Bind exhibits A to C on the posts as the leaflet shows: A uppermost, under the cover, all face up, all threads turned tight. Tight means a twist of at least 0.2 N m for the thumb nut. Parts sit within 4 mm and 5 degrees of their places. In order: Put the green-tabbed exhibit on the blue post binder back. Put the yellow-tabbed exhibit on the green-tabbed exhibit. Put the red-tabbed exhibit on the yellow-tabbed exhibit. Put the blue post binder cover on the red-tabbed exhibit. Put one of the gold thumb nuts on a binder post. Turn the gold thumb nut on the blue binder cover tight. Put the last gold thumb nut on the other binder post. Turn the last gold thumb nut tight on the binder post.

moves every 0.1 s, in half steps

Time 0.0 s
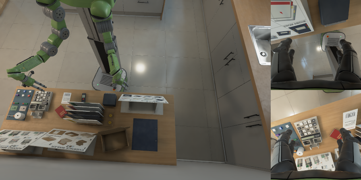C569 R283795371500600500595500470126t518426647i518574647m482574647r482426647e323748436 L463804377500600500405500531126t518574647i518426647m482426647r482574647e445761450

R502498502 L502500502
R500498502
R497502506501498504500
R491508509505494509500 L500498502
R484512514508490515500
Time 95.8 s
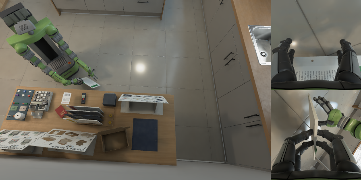C569 R298999481566563541533427559000t519488643i518504641m482503641r482488642e194945497 L326999515500600500585500447126t519574647i518426646m482426647r482574647e267952560

R499456502 L508458514
R500460500 L506462513
R500468500 L506470510
R500480500 L504482505
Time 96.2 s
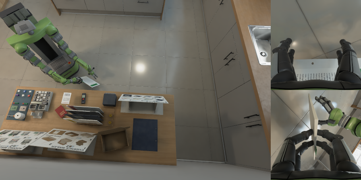C569 R298993481566563541533427559000t519488643i518504641m482503641r482488642e193944497 L327999518500600500585500447126t519574647i518426646m482426647r482574647e266952562

L502492501
hold
L500498500
hold
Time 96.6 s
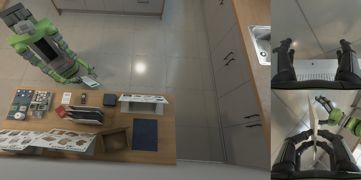C569 R298992481566563541533427559000t519488643i518504641m482503641r482488642e193944497 L328999518500600500585500447126t519574647i518426646m482426647r482574647e266952562

hold
hold
L502498501
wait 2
Rt499522489i500470478m500469476
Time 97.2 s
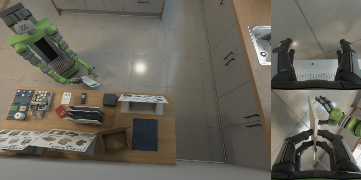C569 R298992481566563541533427559000t519488643i518504641m482503641r482488642e193944497 L328999518500600500585500447126t519574647i518426646m482426647r482574647e266952562

hold
R498496499
R498494499 L501496498
R498488499e500490500 L501490498e501490498
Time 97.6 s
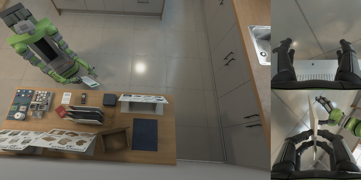C569 R298992481566563541533427559000t518488643i518504641m482504641r482488642e193944497 L328999518500600500585500447126t519574647i518426646m482426647r482574647e266952562

R500480500e500482500 L500482500e501482498
R500472500e500476500 L500474500e500474500
R499468502e499472502 L499468502e500470500
R499462502e500464500 L500462500e501464498
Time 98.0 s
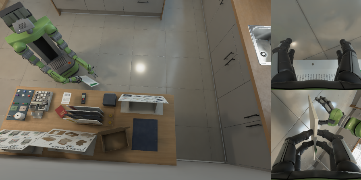C569 R298986481566563541533427559000t518488643i518504641m482504641r482488642e193939497 L328999518500600500585500447126t519574647i518426646m482426647r482574647e266947562

R500456500e500460500 L500456500e501460498
R498450499e500458500 L498452499e500458500
R498444499e497456501 L498446499e500458500
R500448500e497458501 L500448500e500458500
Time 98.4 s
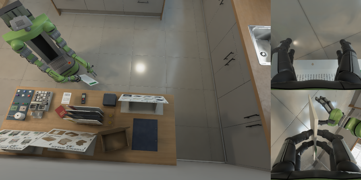C569 R298976481566563541533427559000t518488643i518504641m482504641r482488642e193930497 L328999518500600500585500447126t519574647i518426646m482426647r482574647e266938562

R500454500e500460500 L500454500e501458498
R499458502m500468475e500460500 L499460502e501458498
R497458501e500458500 L499460502e501458498
R498456499e500458500 L500458500e501458498
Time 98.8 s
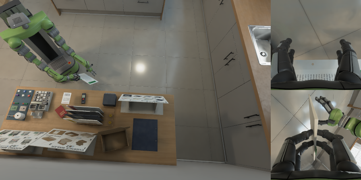C569 R298967481566563541533427559000t518488643i518504641m482503641r482488642e193922497 L328999518500600500585500447126t519574647i518426646m482426647r482574647e266930562

R498454499e500458500 L500454500e501458498
R500456500e500460500 L500456500e501458498
R499456502e500460500 L500456500e501458498
R500456500e500460500 L500458500e501458498
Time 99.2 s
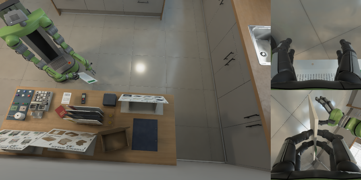C569 R298958481566563541533427559000t518488643i518504641m482503641r482488642e193913497 L328994518500600500585500447126t519574647i518426646m482426647r482574647e266921562

R498456499e500458500 L498458499e501458498
R498454499e500458500 L497456501e500458500
R499454502e500458500 L499454502e500458500
R499456502e500458500 L500456500e501458498
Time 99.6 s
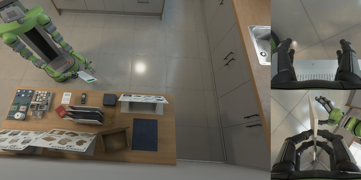C569 R299950481566563541533427559000t518488643i518504641m482503641r482488642e193904497 L328986518500600500585500447126t519574647i518426646m482426647r482574647e266912562

R497458501e500460500 L500458500e501458498
R498456499e500460500 L500458500e501458498
R500456500e500460500 L499458502e501458498
R500456500e500458500 L497458501e501458498
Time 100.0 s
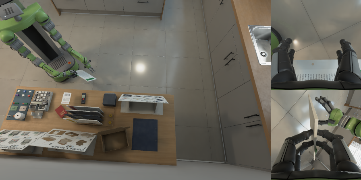C569 R298942481566563541533427559000t518488643i518504641m482503641r482488642e193895497 L328978518500600500585500447126t519574647i518426646m482426647r482574647e266903562

R498456499e500458500 L498458499e501458498
R497456501e500458500 L500458500e501458498
R497458501t500521489m500468474e500460500 L500458500e503458499
R500454500e500460500 L500454500e501458498
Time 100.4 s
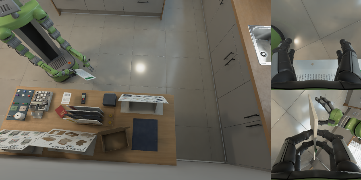C569 R298933481566563541533427559000t518488643i518504641m482503641r482488642e192886497 L328969518500600500585500447126t519574647i518426646m482426647r482574647e266895562

R500452500e500460500 L500454500e501458498
R499456502e500458500 L499456502e501458498
R497456501e500458500 L497456501e501458498
R498456499e500458500 L498458499e501458498
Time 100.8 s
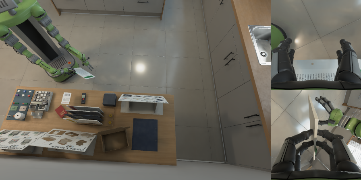C569 R298924481566563541533427559000t518488643i518504641m482503641r482488642e193878497 L328960518500600500585500447126t519574647i518426646m482426647r482574647e266886562

R498454499e500460500 L500458500e501458498
R499458502e500460500 L499458502e501458498
R499458502e500458500 L499458502e501458498
R497454501e500458500 L497456501e501458498
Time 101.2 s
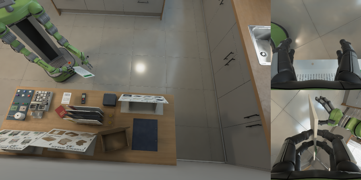C569 R299916481566563541533427559000t518488643i518504641m482503641r482488642e193869497 L328951518500600500585500447126t519574647i518426646m482426647r482574647e266877562

R498454499e500458500 L500456500e501458498
R498454499e500460500 L500456500e501458498
R497456501e500460500 L500456500e501458498
R500456500e500460500 L497458501e501458498
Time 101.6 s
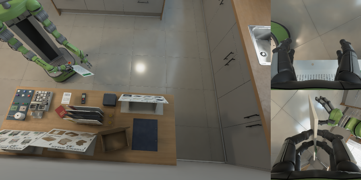C569 R298907481566563541533427559000t518488643i518504641m482503641r482488642e192860497 L328943518500600500585500447126t519574647i518426646m482426647r482574647e266868562

R499458502e500458500 L497458501e501458498
R497454501e500458500 L497456501e501458498
R497456501e500458500 L500456500e503458499
R498460499e501460498 L500460500e504458498
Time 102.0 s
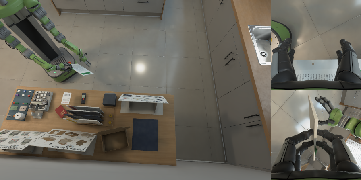C569 R298897481566563541533427559000t518488643i518504641m482503641r482488642e192851497 L328933518500600500585500447126t519574647i518426646m482426647r482574647e266859562

R500466500e501462498 L500466500e504458498
R500472500e501468498 L498474499e504464498
R497480501e500478500 L497482501e501476498
R497486501499500497500e500488500 L499488502
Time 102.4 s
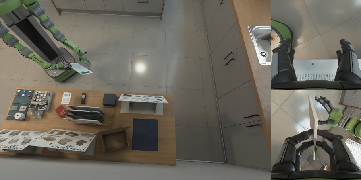C569 R298893481566563541533427559000t518488643i518504641m482503641r482488642e193845497 L328928518500600500585500447126t519574647i518426646m482426647r482574647e266852562

hold
hold
hold
L498496499
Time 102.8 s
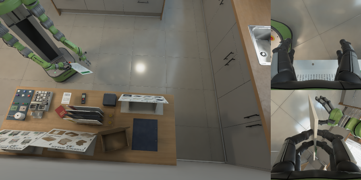C569 R299892481566563541533427560000t518488643i518504641m482503641r482488642e193844497 L328928518500600500585500447126t519574647i518426646m482426647r482574647e266852562

hold
hold
R497490501 L499492502
R497482501e501488498 L499484502e501488498
R498474499t500520490i499469477m500468473e501476498 L499474502e501476498
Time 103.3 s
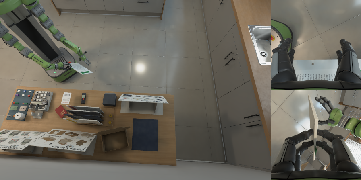C569 R298891481566563541533427559000t518488643i518504641m482503641r482488642e192843497 L328927518500600500585500447126t519574647i518426646m482426647r482574647e266851562

R498466499e501466498 L497466501e501466498
R497460501e501462498 L497460501e501462498
R499452502e500460500 L498454499e501458498
R499444502e500458500 L499446502e501458498
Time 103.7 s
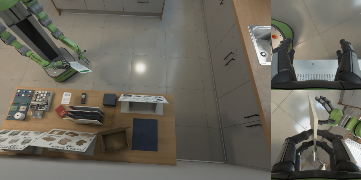C569 R298884481566563541533427560000t519488643i518504641m482503641r482488642e192835497 L328920518500600500585500447126t519574647i518426646m482426647r482574647e266843562

R497448501e501458498 L499450502e501458498
R497452501e501458498 L499454502e501458498
R497456501e501460498 L497458501e501458498
R498454499e501458498 L498456499e501458498
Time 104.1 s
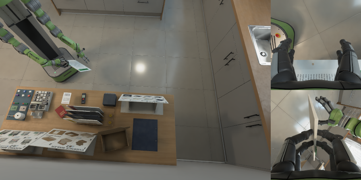C569 R298873481566563541533427560000t519488643i518504641m482503641r482488642e192827497 L328909518500600500585500447126t519574647i518426646m482426647r482574647e266835562

R498458499e501458498 L498458499e502458497
R497458501e501460498 L500456500e503458499
R499456502e501460498 L499458502e501458498
R499456502e501460498 L497458501e501458498
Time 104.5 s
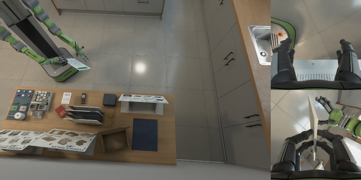C569 R298864481566563541533427560000t519488643i518504641m482503641r482488642e192818497 L328900518500600500585500447126t519574647i518426646m482426647r482574647e266826562

R497454501e501458498 L497456501e501458498
R498454499e501458498 L497456501e501458498
R498456499e501460498 L499458502e503458499
R497458501e501460498 L499460502e503458499
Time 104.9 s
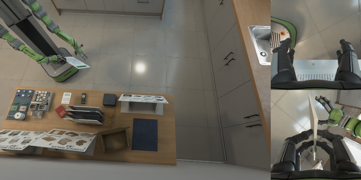C569 R299856481566563541533427560000t519488643i518504641m482503641r482488642e192809497 L328891518500600500585500447126t519574647i518426646m482426647r482574647e266817562

R497454501e500458500 L498456499e501458498
R497454501e501458498 L497456501e501458498
R497456501e501460498 L497458501e501458498
R497456501e501460498 L499456502e503458499
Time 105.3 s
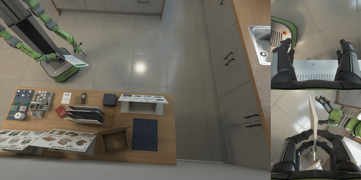C569 R298848481566563541533427560000t519488643i518503641m482503641r482488642e192800497 L328884518500600500585500447126t519574647i518426646m482426647r482574647e266808562

R497456501e501460498 L500456500e504458498
R497456501e501458498 L498456499e501458498
R497456501e501458498 L497456501e501458498
R499454502e501458498 L497456501e501458498
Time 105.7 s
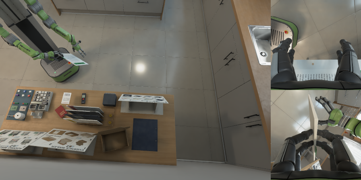C569 R298838481566563541533427560000t519488643i518504641m482503641r482488642e192792497 L328874518500600500585500447126t519574647i518426646m482426647r482574647e266800562

R499456502e501460498 L499458502e503458499
R497458501e501460498 L497460501e504458498
R498456499e501460498 L497456501e501458498
R498456499e501460498 L497458501e501458498
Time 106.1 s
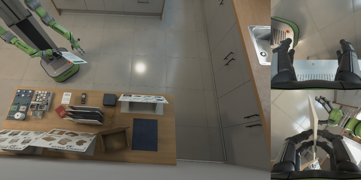C569 R299830481566563541533427560000t519488643i518504641m482503641r482488642e192783497 L328865518500600500585500447126t519574647i518426646m482426647r482574647e266791562

R497456501e501458498 L499458502e503458499
R496458502e501458498 L499458502e504458498
R497460501e501460498 L498460499e504458498
R497466501e501462498 L497468501e504460498
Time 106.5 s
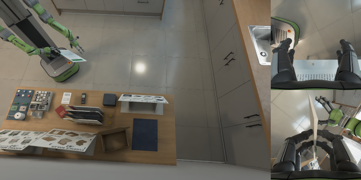C569 R299821481566563541533427560000t519488643i518504641m482503641r482488642e192774497 L328857518500600500585500447126t519574647i518426646m482426647r482574647e266782562

R497474501e501470498 L497476501e504468498
R497484501 L497486501e504482498
hold
hold
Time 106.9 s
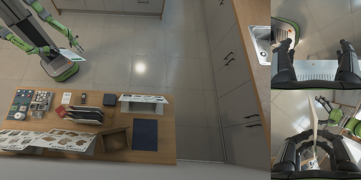C569 R299818481566563541533427560000t519488643i518504641m482503641r482488642e192770497 L328854518500600500585500447126t519574647i518426646m482426647r482574647e266778562

L488510516501502503500
R497496501 L473528535505504507500
L453550554507504511500
R497494501 L440562565509506512500
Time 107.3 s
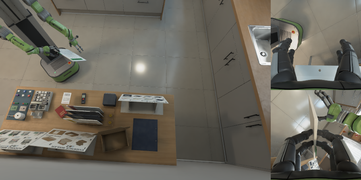C569 R299818481566563541533427560000t519488643i518504641m482503641r482488642e192770497 L323860524495600503583506445126t519574647i518426646m482426647r482574647e264779564

R501484494502504497500 L425564567512508516500
R506470485501510494500 L411558562513508517500
R512452475502516492500 L403548553513508517500
R515438470503520490500 L396542549513510517500
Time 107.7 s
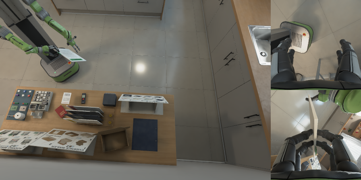C569 R300815479569561538534426558000t519488643i518504641m482503641r482488642e192770497 L308872536485598511579518442126t519574647i518426646m482426647r482574647e256781569

R516430468503520490500i499469477m499467472r499534479 L394534545514510515500
R515432470503520490500 L392530549516508516500
R515430470504520489500 L392526551515508518500
R512430470505520487500 L395522555515508518500
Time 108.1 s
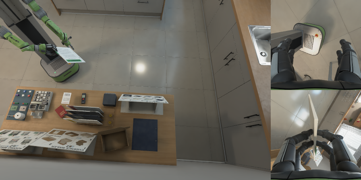C569 R304799471579555528538422549000t519488643i518503641m482503641r482488643e191768497 L283880548474593524571536439126t519574647i518426646m482426647r482574647e248782575

R510428471507518488500 L396518560515508518500
R507428472507518488500 L399514564516508516500
R506426473505518487500 L400510570516508516500
R503428474505518487500 L403506573516508516500
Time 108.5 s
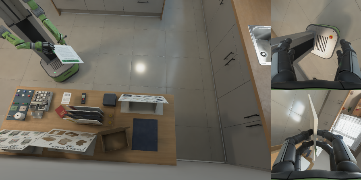C569 R306786465585549520538417541000t519487643i518503641m482503641r482488643e191766497 L264882560466587536564549440126t519574647i518426646m482426647r482574647e240782582

R501426478505518487500 L405502577516510516500
R501426478506516485500 L410498580517510514500
R499424478506516485500 L417496588517508514500
R496426479506516485500 L423494594519508515500
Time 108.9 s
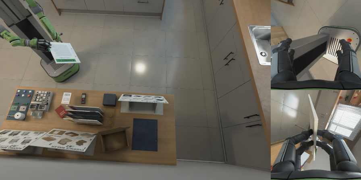C569 R307769459591540510535412532000t519487643i518504641m482503641r482487643e190765497 L243882579460577550552564444126t519574647i518426646m482426647r482574647e235780591

R495426481506514485500 L427490599519508515500
R495424481507514483500 L433486600518508513500
R492422482507514483500 L439482603518508513500
R490426485506512485500 L444480602518508513500
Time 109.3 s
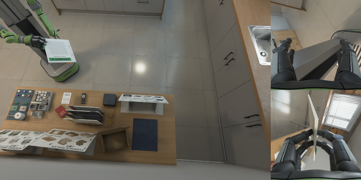C569 R307753454595530502529407523000t519488643i518504641m482503641r482487643e190763497 L229879601457565562542576450126t519574647i518426646m482426647r482574647e230777600

R490440490505510487500 L454482584515508511500
R492456493504508489500 L467486562512506507500
R495476497 L484492532
L494496510
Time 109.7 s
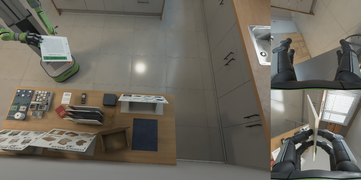C569 R305744453597524498524405519000t519487643i518504641m482503641r482487643e190762497 L222876615456557569536582455126t519574647i518426646m482426647r482574647e229775606

hold
hold
hold
hold
hold
